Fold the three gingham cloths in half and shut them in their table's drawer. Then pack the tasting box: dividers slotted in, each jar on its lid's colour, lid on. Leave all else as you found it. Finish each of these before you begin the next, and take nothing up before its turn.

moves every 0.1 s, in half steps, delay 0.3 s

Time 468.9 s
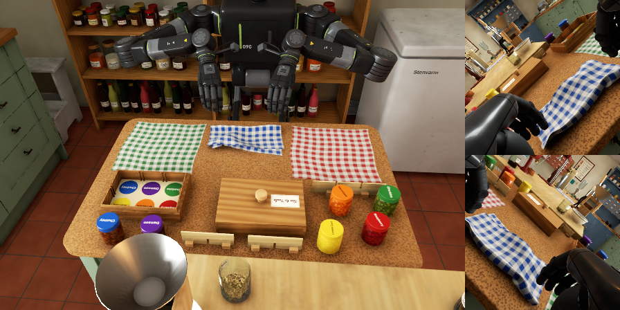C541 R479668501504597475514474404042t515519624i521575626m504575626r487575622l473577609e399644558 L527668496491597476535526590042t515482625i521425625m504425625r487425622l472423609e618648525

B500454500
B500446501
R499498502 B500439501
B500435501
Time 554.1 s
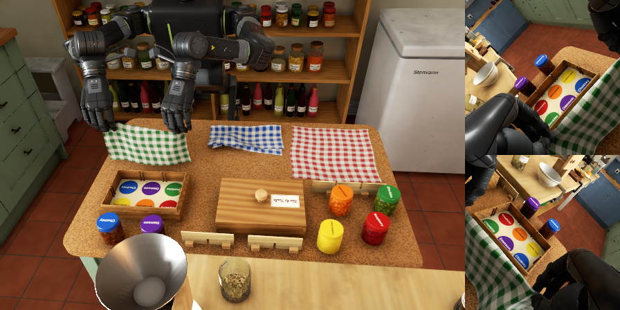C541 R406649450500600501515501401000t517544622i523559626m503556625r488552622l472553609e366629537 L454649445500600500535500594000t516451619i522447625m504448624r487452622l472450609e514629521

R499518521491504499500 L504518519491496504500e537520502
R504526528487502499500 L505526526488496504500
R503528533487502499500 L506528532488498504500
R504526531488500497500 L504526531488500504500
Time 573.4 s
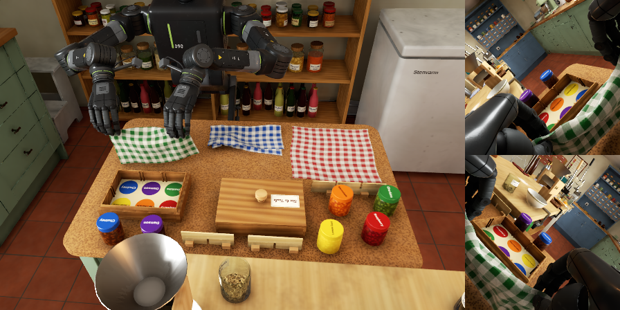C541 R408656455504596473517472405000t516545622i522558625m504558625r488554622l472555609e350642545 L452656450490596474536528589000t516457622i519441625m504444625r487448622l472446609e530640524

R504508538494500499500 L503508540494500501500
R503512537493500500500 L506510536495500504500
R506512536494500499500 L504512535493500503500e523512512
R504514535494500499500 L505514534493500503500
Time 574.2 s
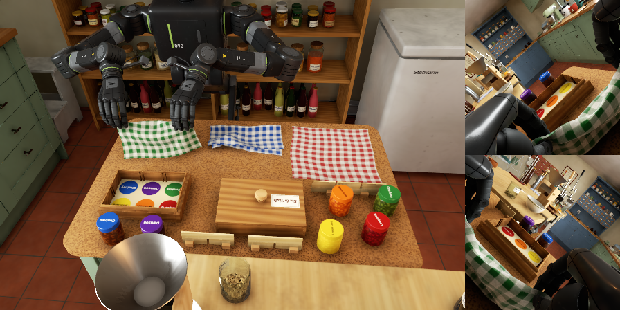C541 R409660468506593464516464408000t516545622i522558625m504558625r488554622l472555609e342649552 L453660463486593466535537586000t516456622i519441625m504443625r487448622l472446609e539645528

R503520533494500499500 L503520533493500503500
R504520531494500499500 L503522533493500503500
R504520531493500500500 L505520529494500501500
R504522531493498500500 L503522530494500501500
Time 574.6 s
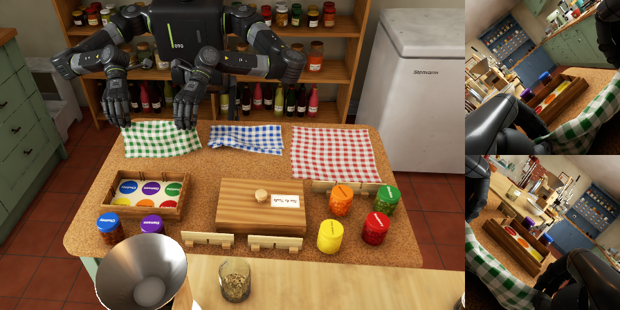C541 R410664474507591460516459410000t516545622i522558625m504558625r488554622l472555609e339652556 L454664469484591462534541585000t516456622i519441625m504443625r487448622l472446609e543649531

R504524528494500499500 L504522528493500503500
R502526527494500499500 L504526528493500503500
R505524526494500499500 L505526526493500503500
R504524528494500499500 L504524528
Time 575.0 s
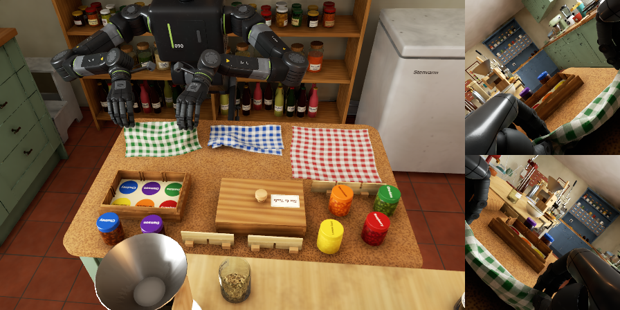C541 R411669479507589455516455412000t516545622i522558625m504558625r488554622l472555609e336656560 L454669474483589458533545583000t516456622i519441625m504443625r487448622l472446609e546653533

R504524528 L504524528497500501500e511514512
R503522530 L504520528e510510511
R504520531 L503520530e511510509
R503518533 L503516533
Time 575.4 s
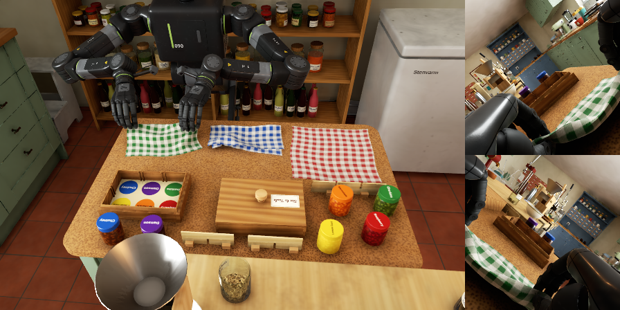C541 R411673484508587452515451414000t516545622i522558625m504558625r488554622l472555609e334660564 L455674479482587455532549581000t516456622i519441625m504443625r487448622l472446609e548658536

R504516531 L503518533500500500500
R502510527 L504512528
R502508520 L503508521
R501502513
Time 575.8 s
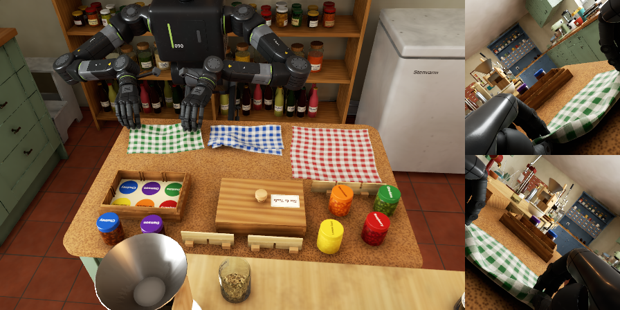C541 R412678490508587451515451414000t516545622i522558625m504558625r488554622l472555609e333663567 L455678485482587454532549581000t516456622i519441625m504443625r487448622l472446609e550660538

L501500506
hold
hold
R501498503t502520490i499485494 L501498503t502480490i501517494l500499500
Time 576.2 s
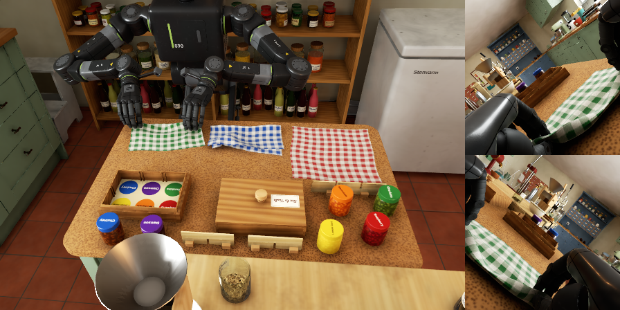C541 R412679493508587451515451414000t516545622i522558625m504558625r488554622l472555609e332664569 L456679488482587454532549581000t516456622i519441625m504443625r487448622l472446609e551662539

Rt501508497i499492497m500496499r500503500l500503500 Lt501491497i501510497m500503499r500497500l500496500
R501496506497500501500t499494501i499500499m501500500r500506500l500506500 L500496504499502502500t499505501i501502499m500498500r500493500l501494500
Rt499489502i499502500m500502500r500507500l500506500 L500496504t498509502i499499500m500497501r500493500l500494500
Rt499485502i500506500m500505500r500507500l500507500 L501496506t498514502i500495500m500493500r500492500l500494500
R501496503t499490502i500504501m500503501r500503500l500504500 L501496506t499509501i500496500m500497500r500497500
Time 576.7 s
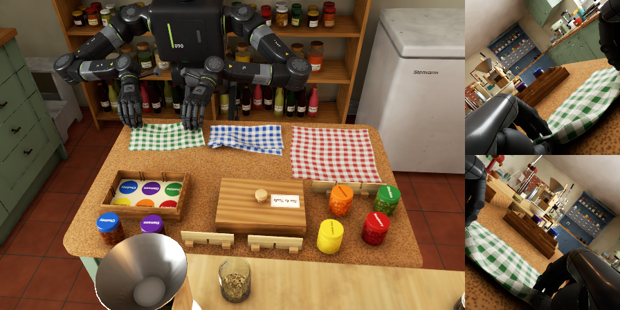C541 R412679493508587452515451414000t516544622i522558625m504558625r488555622l472557609e332664569 L456679488482587454532549581000t517457622i522442626m504443625r487446622l472444609e551662539

R501496503t500493501i500506501m500505501r500505500l500506500 Lt500507500i500494500m500494500r500494500l500493500
R502494504t500498500i500503500m500503500r500503500l500503500 L500494504t500501500i500498500m500498500r500497500l500496500
Rt500496500i500505500m500506500r500506500l500506500 Lt500505500i500494500m500494500r500493500l500493500
R501494506 L500494504
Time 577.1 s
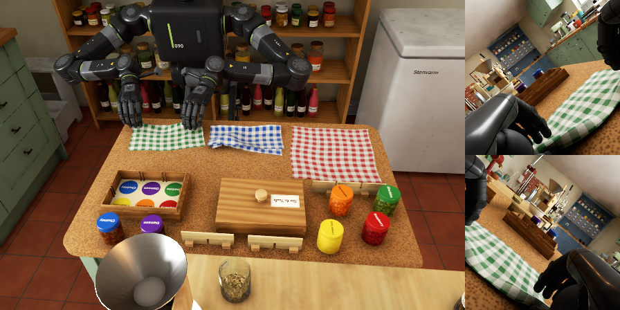C541 R412679493508587451515450415017t515530624i521562625m504562626r488562622l472564609e332665569 L456679489481587454533550580016t515469624i521438625m504438625r487438622l472437609e551662540

Rt500497500m500503500
Ri500501500
hold
hold
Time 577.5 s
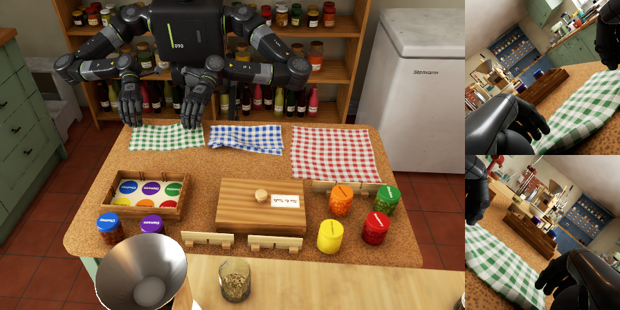C541 R412678494508587451515450415027t515526624i521567626m504568626r488568622l472571609e332665569 L456678489481587454533550580027t515474624i521432625m504432625r487431622l472430609e551662540

hold
R501498510t500498500i500501500m500501500r500501500l500501500 L503498511t500501500i500499500m500499500r500499500l500499500
R502498520t500497500i500503500m500502500r500503500l500502500e492492505 L503496521t500503500i500497500m500497500r500497500l500497500
R501494532503500499500t500497500i500503500m500503500r500503500l500503500e491490506 L506494532501500498500l500497500
R503490537504500500500 L507492538504500498500t500503500i500497500m500497500l500497500
R501490532509500501500t500497500i500503500m500503500r500503500l500503500 L506490532508500495500t500503500i500497500m500497500r500497500l500497500
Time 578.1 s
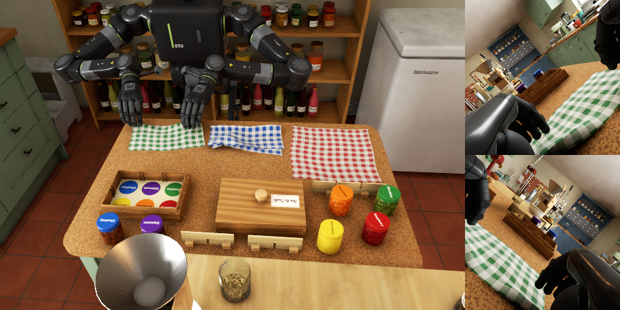C541 R412678495508587451515450415029t515525624i521569625m504569625r488569622l472572609e332665569 L456678490481587454533550580029t515475624i521431625m504431625r487430622l472429609e551662540

R501488522511500502500r500502500 L505486522509500496500t500503500l500497500
R499484509512500503500t500496500i500504500m500504500r500504500l500504500 L502482508510500495500t500504500i500497500m500497500r500496500l500496500
R501478503513500501500t500498500i500502500m500502500r500502500l500502500 L501480503513500494500
R501474498518500502500t500496500i500504500m500504500r500504500l500504500 L499472497516498493500t501504500i500496500m500496500r500497499l500497500
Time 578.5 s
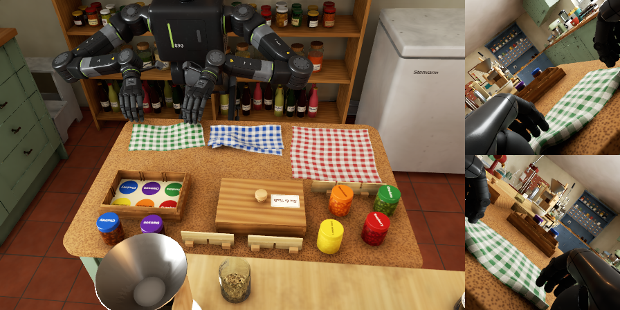C541 R412677501508588454515453413036t515522624i521572626m504572626r488573622l472575609e331663570 L457677496482588457534547582036t514479624i521427625m504427625r487427622l472425609e552661540

R499468497520502503500t501498500i500502500m500502500r500502500l500502500 L499468497519498493500m500498500
R499462497523502505500t501495500i500504500m500504500r500504500l501504500 L500462496522498490500t500504500i500496500m500496500r500497500l500497500e481456474
R500458496526500504500t500498500i500502500m500502500r500502500l501502500 L500458496524500489500m500498500e479452473
R500454493527500505500t500495500i500504500m500504500r500504500l500504500 L499454494525500490500t500504500i500497500m500496500r500496500l500496500e473450471
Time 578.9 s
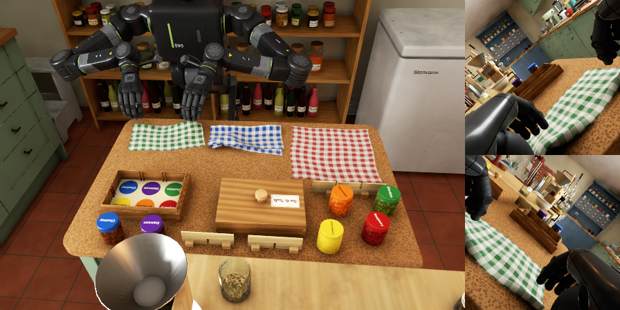C541 R412674501507593463515462409043t514518624i521576626m504576626r487577622l472579609e332659567 L457674497486592465534538586044t515483624i521424625m504423625r487423622l472421609e551658538

R500452493530502505500t500498500i500502500m500502500r500502500l500502500 L500452493528498489500t500502500m500498500
R500456493527502505500t500497500i500503500m500503500r500503500l500503500 L500456493525498490500t500503500i500497500m500497500r500497500l500497500
R500464496521500504500t500498500 L500464496519500493500
R501480498511500502500 L500480500510500495500
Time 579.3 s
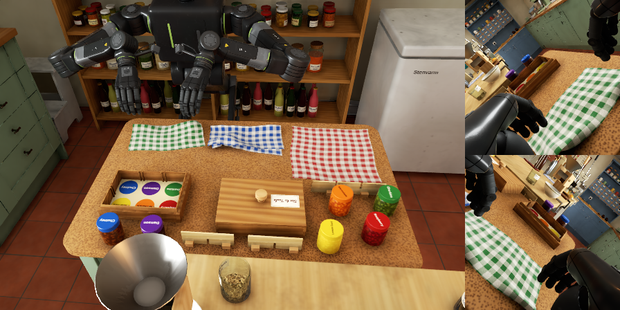C541 R412667501504598479516479404051t515514624i521580626m504580626r487580622l472583609e335652560 L457667496492598480536522591052t515487624i521420625m504420625r487419622l472417609e547649533

hold
R501498503
hold
hold
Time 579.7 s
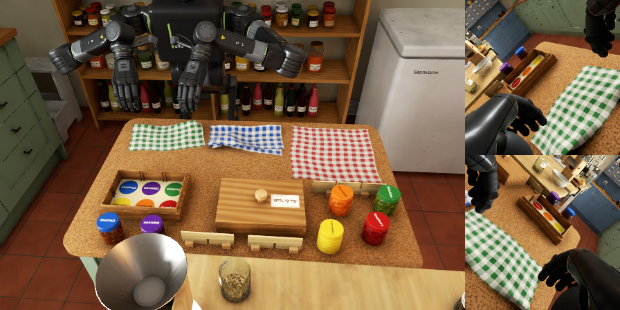C541 R412661500501600491515491402055t515512624i521582626m504582626r487582622l472585609e339646554 L458661495497600491536509593056t515489624i521418625m504418625r487417622l472415609e542643529

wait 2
B500504500
B500511500
B500519500
L507498500501500503500 B500527500
B500535500
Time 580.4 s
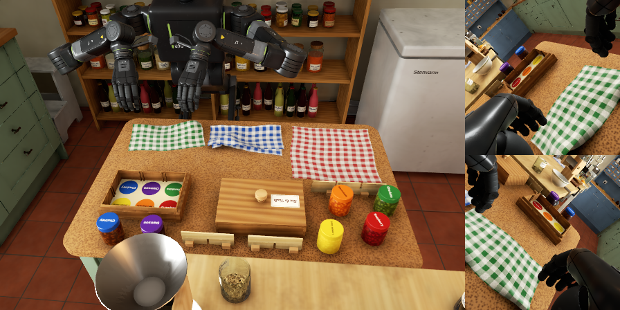C541 R412661500502600491515491402056t515512624i521582626m504582626r487582622l472585609e339646554 L458661495497600491536509593056t515489624i521418625m504418625r487417622l472415609e542643529

L503498502 B500542500
B500548500
B500553500
B500560500
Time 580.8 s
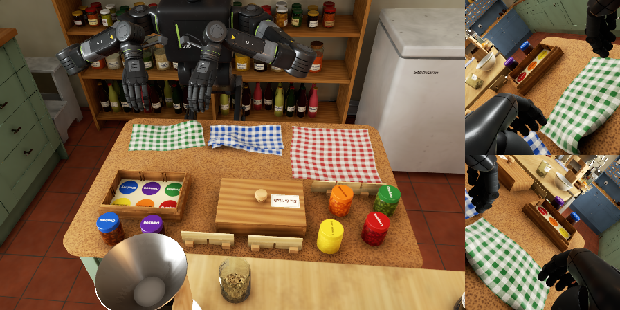C541 R422661499502600491515491402056t515512624i521582626m504582626r487582622l472585609e350646553 L468661494497600492536509593056t515489624i521418625m504418625r487417622l472415609e553643528

B500565500
B500568501
B500570501
B500573500
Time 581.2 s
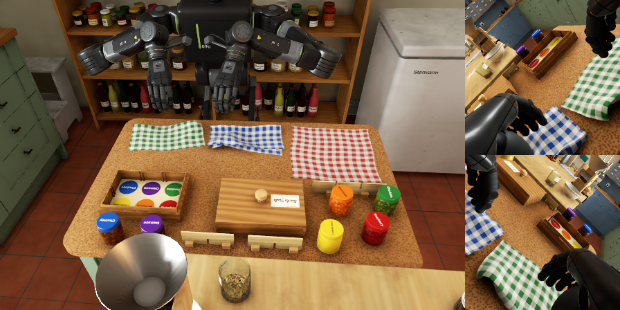C541 R443661497502600491515491402056t515512624i521582626m504582626r487582622l472585609e371646551 L489661492497600492536509593056t515489624i521418625m504418625r487417622l472415609e574643526

B500574499
B500574500
B500575501
B499572500
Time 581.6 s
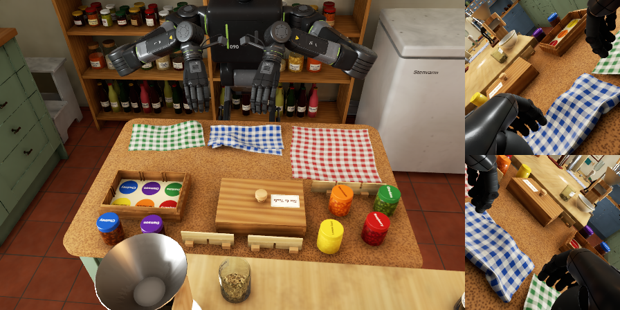C541 R473661493502600491515491402056t515512624i521582626m504582626r487582622l472585609e400646548 L518661489497600492536509593056t515489624i521418625m504418625r487417622l472415609e603643523

B499570500
B500567500
B500562500
B500558500
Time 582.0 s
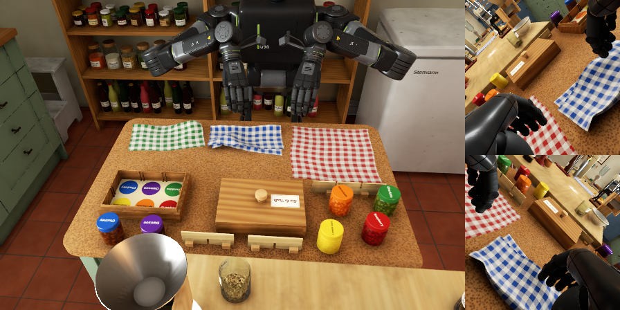C541 R503661490501600491515491402056t515512624i521582626m504582626r487582622l472585609e430646544 L549661486496600492536509593056t515489624i521418625m504418625r487417622l472415609e633643520

B500552500
B500547500
B500538500
B500531500
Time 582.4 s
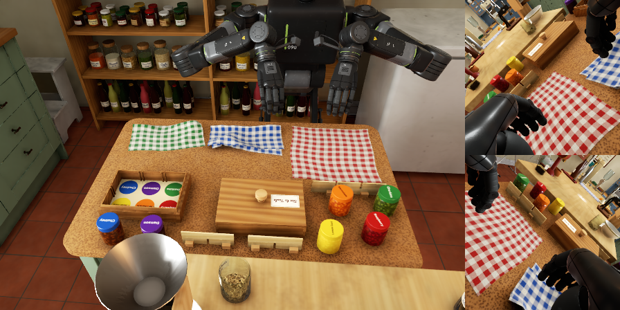C541 R529661488501600491515491402056t515512624i521582626m504582626r487582622l472585609e456646542 L575661483496600492536509593056t515489624i521418625m504418625r487417622l472415609e659643517

B500524500
B500516500
B500508500
hold
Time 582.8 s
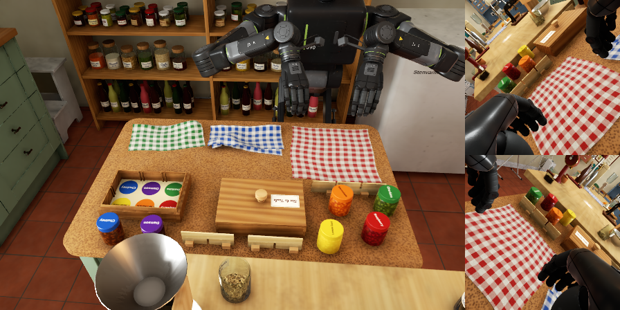C541 R546661486501600491515491402056t515512624i521582626m504582626r487582622l472585609e473646540 L592661481496600492536509593056t515489624i521418625m504418625r487417622l472415609e676643515

hold
hold
hold
hold
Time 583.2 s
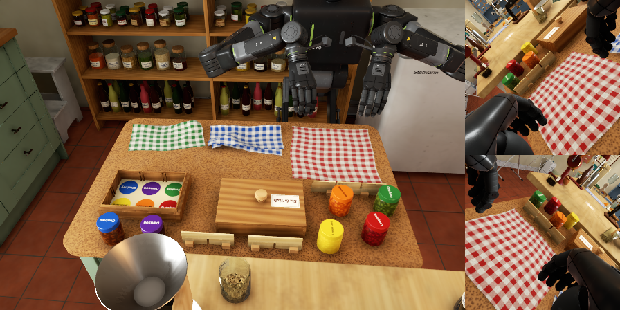C541 R550661485501600491515491402056t515512624i521582626m504582626r487582622l472585609e477646540 L596661481496600492536509593056t515489624i521418625m504418625r487417622l472415609e680643515

R500500493 L499500490
R496502481 L495502478
R492506464 L491506461
R490510456 L490510451
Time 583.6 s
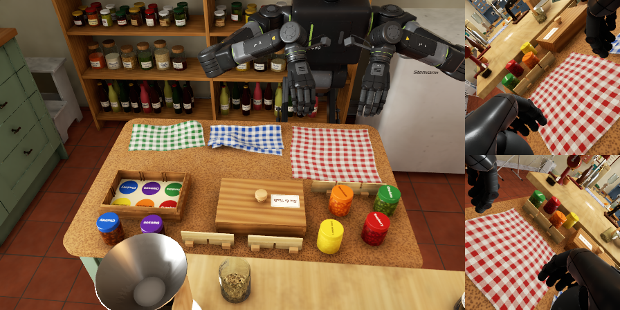C541 R550661486501600491515491402056t515512624i521582626m504582626r487582622l472585609e477646540 L596661481496600492536509593056t515489624i521418625m504418625r487417622l472415609e680643515

R489514450 L491514447
R490516451 L490516449
R492518453 L490520451
R493520455 L492522453
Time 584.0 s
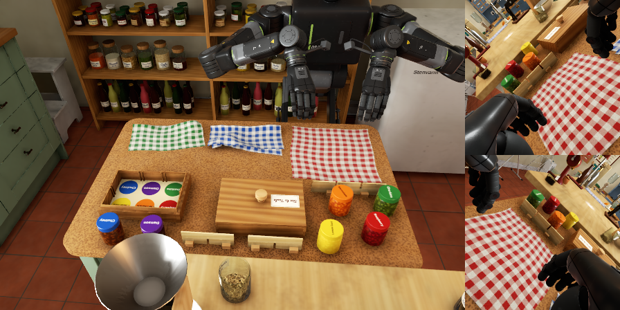C541 R549663480502600491515491402056t515512624i521582626m504582626r487582622l472585609e478647539 L594662474496600492536509593056t515489624i521418625m504418625r487417622l472415609e678644514

R493522455 L494524454
R492524457 L493524455
R493526458 L494526456
R495528459500500500500 L493530458500500500500
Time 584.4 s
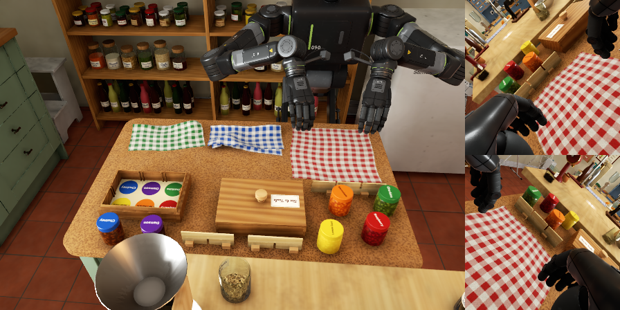C541 R547666470501600491516491402056t515512624i521582626m504582626r487582622l472585609e480649538 L592666465497600492536509593056t515489624i521418625m504418625r487417622l472415609e675646513

R496534462504502500500 L494534461504502498500
R496538465508504503500 L494536464507504497500e480504494
R497534470508504503500 L497532470507504497500
R499524478506504501500 L499524478504502498500
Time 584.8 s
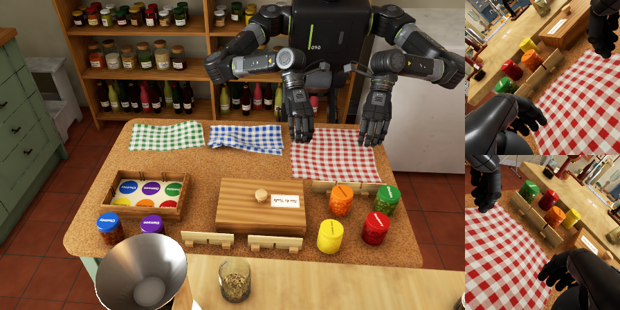C541 R546672462502600491516491402056t515512624i521582626m504582626r487582622l472585609e482651536 L591672456497600492536509593056t515489624i521418625m504418625r487417622l472415609e672648512

R500512488 L501514491
hold
L501498503500500500500
hold
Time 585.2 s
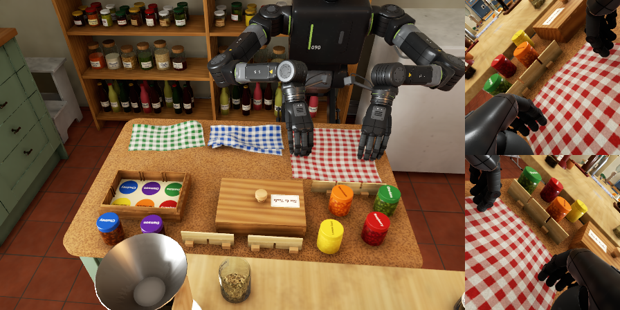C541 R545678456500600497513497401056t515512624i521582626m504582626r487582622l472585609e486653534 L591678450499600497538504592056t515489624i521418625m504418625r487417622l472415609e668649511

hold
R499500502 L500498500
R499502502 L500500500
R499504502 L500504500
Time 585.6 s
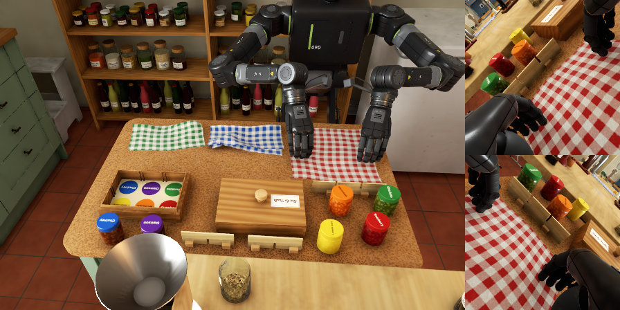C541 R545679455500600497513497401056t515512624i521582626m504582626r487582622l472585609e486653534 L590679449499600497538503592056t515489624i521418625m504418625r487417622l472415609e668650511

R501504503 L499506502
R501504503 L501506503
R501506503 L501504503
R499506502 L501504503
